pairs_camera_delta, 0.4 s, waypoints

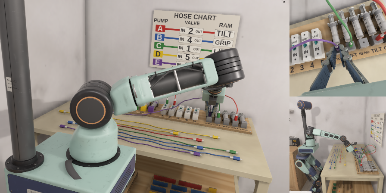R 328 79 1222, 11 61 78, 96 14 -25, 13. Camera 1295, 7 -95 -31

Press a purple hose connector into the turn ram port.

position x=+0 y=-1 z=+0 rotation rx=+0.0 ry=+0.0 rz=-0.1 grip=+15
